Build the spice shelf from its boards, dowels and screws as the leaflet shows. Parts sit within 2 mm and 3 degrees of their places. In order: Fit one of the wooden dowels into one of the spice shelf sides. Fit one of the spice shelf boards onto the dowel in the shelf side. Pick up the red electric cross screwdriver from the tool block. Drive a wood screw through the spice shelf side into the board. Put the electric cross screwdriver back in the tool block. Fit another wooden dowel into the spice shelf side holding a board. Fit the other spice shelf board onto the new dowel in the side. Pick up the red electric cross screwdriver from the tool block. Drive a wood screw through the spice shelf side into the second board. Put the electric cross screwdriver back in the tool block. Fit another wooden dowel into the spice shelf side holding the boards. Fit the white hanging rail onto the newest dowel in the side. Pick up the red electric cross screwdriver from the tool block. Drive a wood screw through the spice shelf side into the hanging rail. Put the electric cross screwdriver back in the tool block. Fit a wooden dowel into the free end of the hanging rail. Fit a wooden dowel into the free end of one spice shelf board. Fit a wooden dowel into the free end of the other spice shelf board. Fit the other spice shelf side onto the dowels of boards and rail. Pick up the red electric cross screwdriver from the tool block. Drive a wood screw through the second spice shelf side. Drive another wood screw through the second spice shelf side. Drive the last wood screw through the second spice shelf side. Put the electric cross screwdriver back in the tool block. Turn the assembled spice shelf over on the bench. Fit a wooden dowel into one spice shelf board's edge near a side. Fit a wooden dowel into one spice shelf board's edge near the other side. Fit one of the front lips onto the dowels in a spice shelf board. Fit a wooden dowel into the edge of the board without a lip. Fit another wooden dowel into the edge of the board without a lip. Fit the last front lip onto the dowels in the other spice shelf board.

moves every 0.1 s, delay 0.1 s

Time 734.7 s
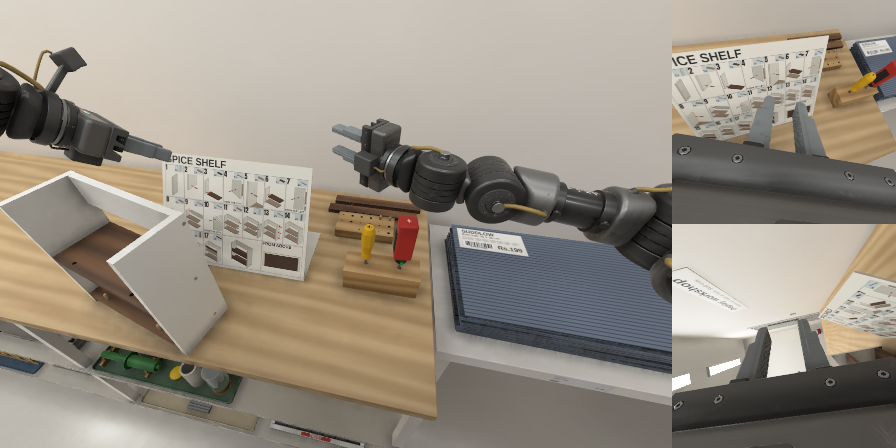C542 R497562380430502571501600499032e610564317 L421562364547565560579500439022e351533276 E499542

B500500426
R502499498 L502498498 B500500423
B500500419
B500500418
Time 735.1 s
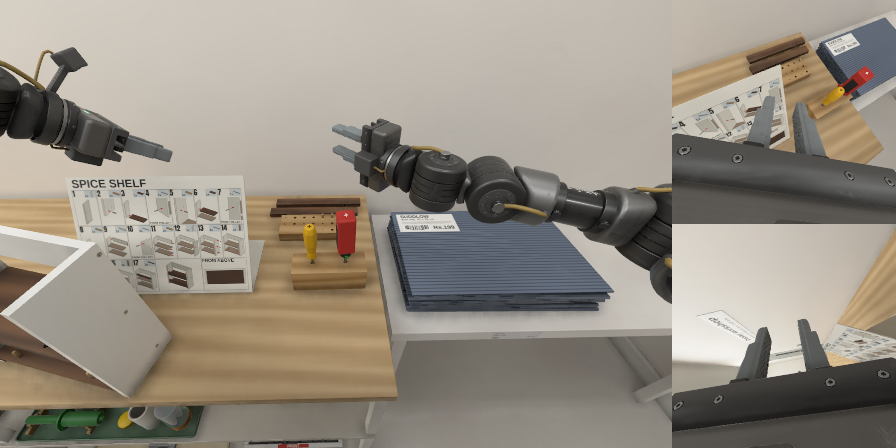C542 R497561380430502571501600499032e607564321 L421562364547565560578500438022e349533272 E499542

B500500418
B500500416
B500500414
R501499499 B500500415
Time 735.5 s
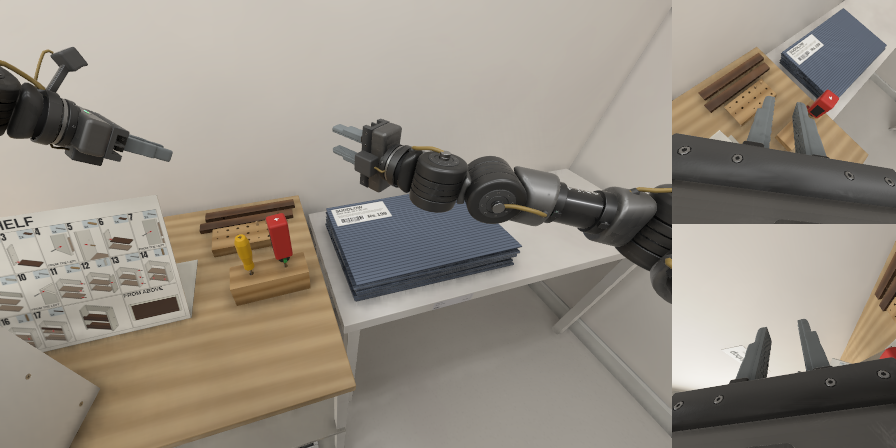C542 R497562380430502571501600499032e607564321 L421562364547565560578500438022e350533271 E499542

B500500417
R500499499 B500500417
B500500419
B500500421
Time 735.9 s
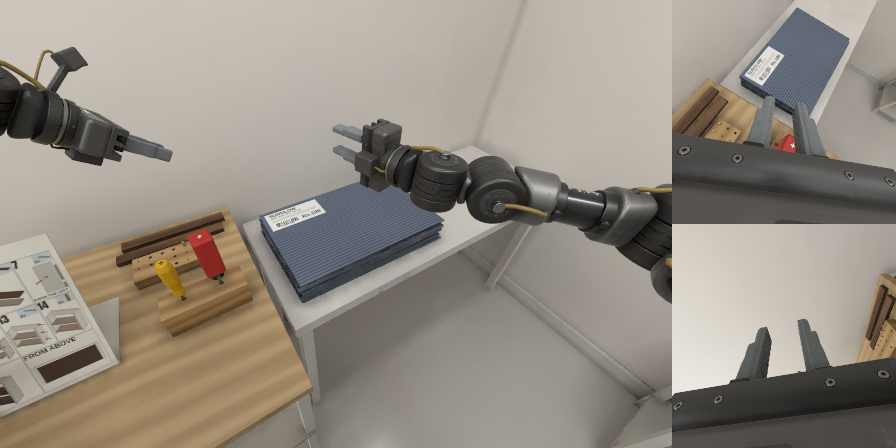C542 R497562380430502571501600499032e610564317 L421562364547565560578500438022e351533276 E499542

B500500423
B500500426
B500500431
L499500499 B500500434
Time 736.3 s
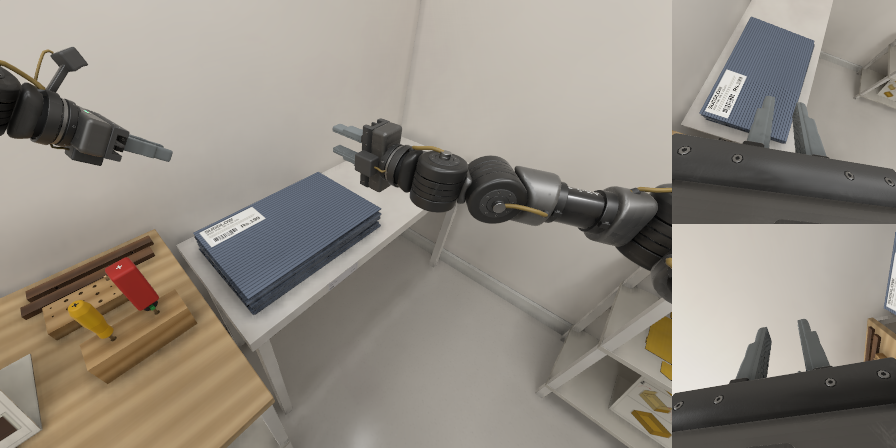C542 R497561380430502571501600499032e610564317 L421562364547565560578500438022e351533276 E499542

B500500439
B500500443
R499500500 B500500449
B500500454
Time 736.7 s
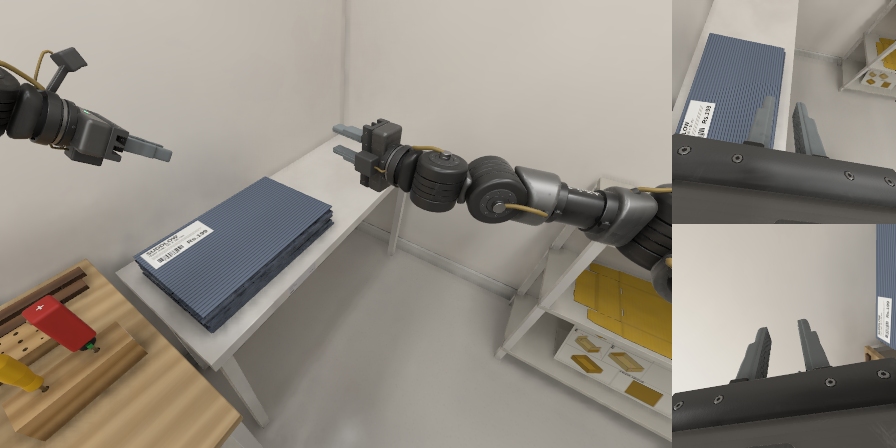C542 R497561380430502571501600499032e608564319 L421562364547565560578500438022e350533273 E499542

B500500460
L499500499 B500500466
R499500499 B500500472
B500500478
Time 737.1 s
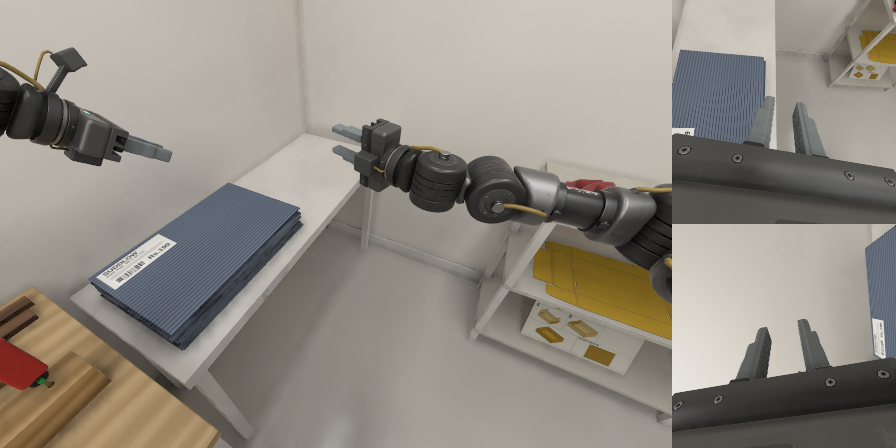C542 R497562380430502571501600499032e609564318 L421562364547565560579500438022e350533274 E499542

L499499499 B500500485
R498499500 L498500499500499500500 B500500492
hold
hold
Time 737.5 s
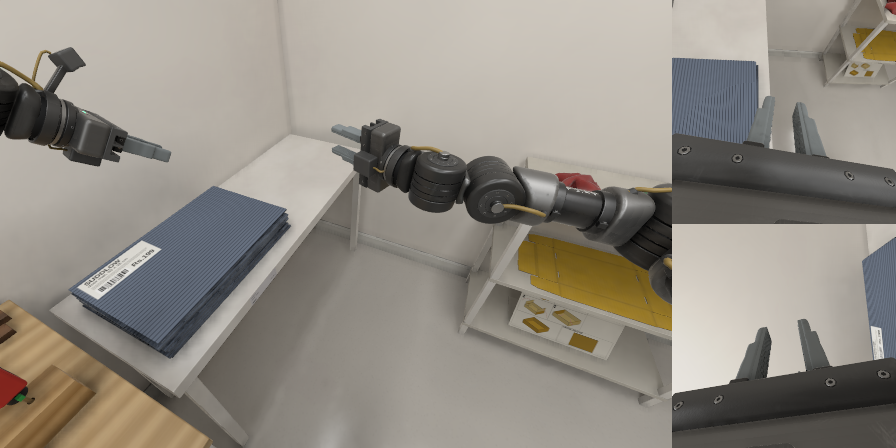C542 R497561380430502571501600499032e609564317 L421562364547565560579500439022e351533276 E499542

hold
hold
hold
E504500
E519500
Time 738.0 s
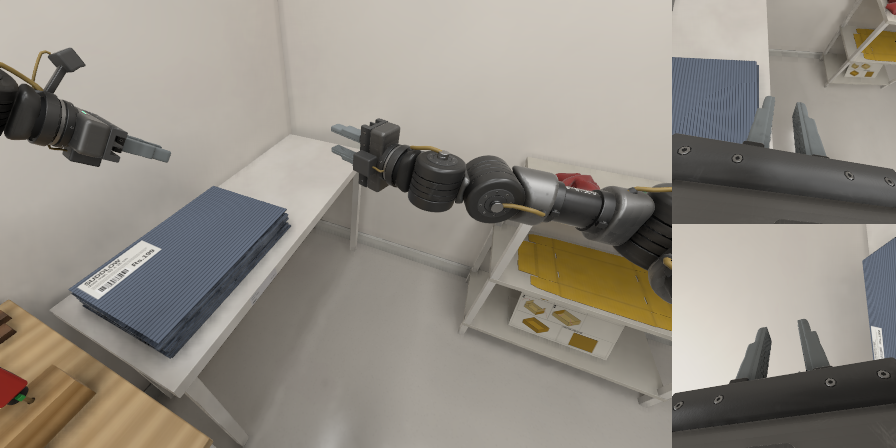C542 R497561380430502571501600499032e609564317 L421562364547565560579500439022e351533276 E499542

E546500
E577500
E607500
E631500
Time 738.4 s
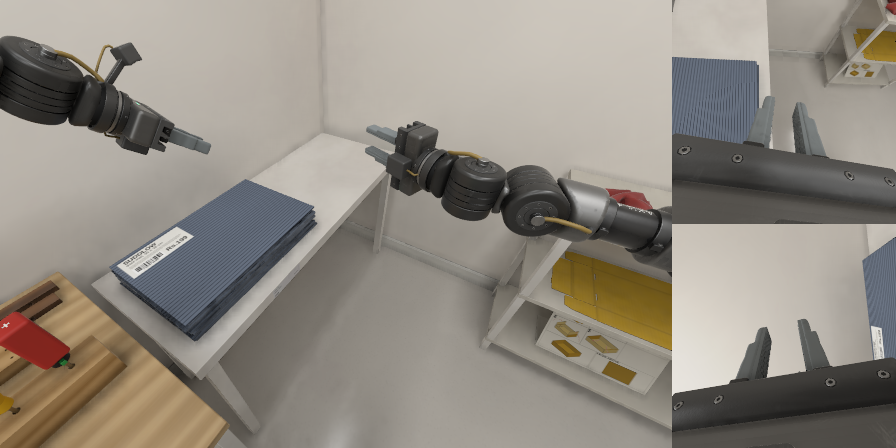C542 R521561378442502581501600499032e622564298 L443562374556565552568500427022e360533299 E508542

E649500
E658500
E658500
E648500
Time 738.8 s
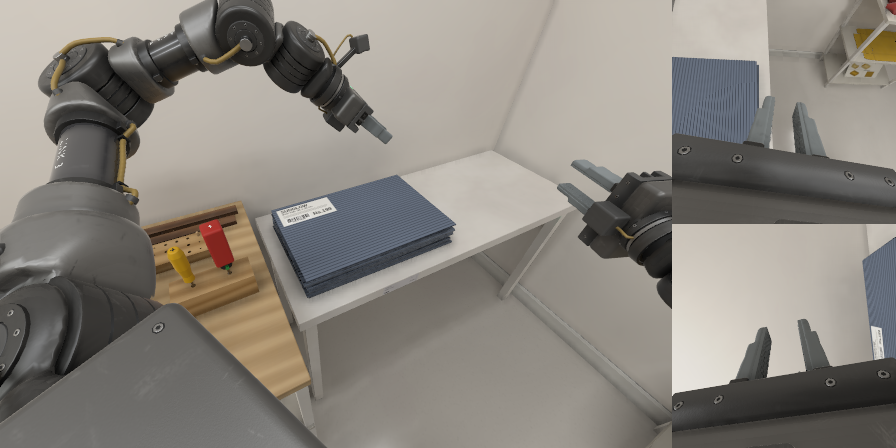C542 R611561329508502600500600498032e638564203 L549562376576565504506500400022e437533370 E548542

E630500
E605500
E574500
hold
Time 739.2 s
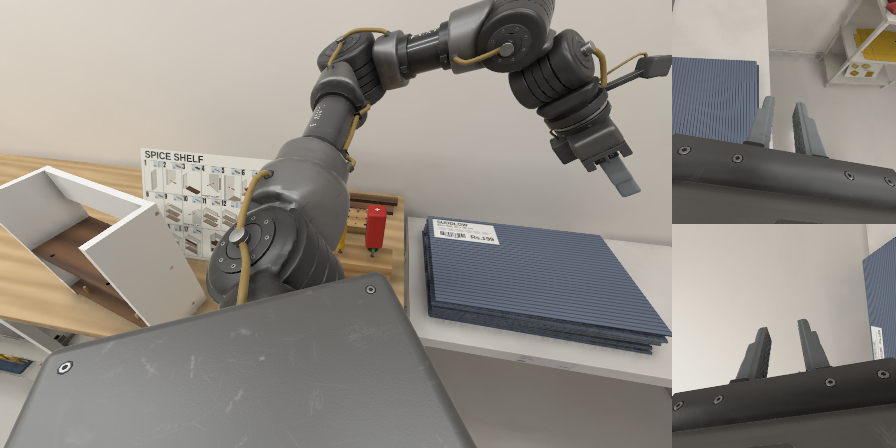C542 R645561261555502583499600499032e607564138 L613562332568565467457500410022e513533382 E577542

hold
hold
hold
hold
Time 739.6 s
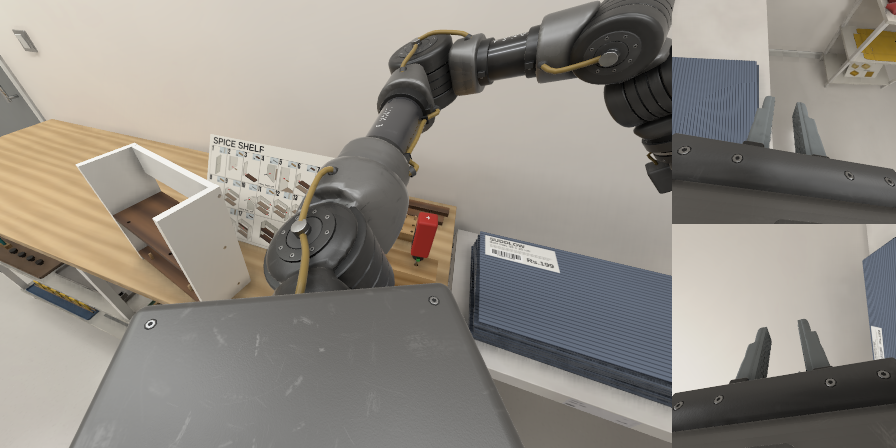C542 R648561240566502575499600499032e593564123 L627562315563565457444500417022e534533378 E585542

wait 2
L501501506498496503500
L503504514495492506500
L506507525491486510500
L507511534488480514500
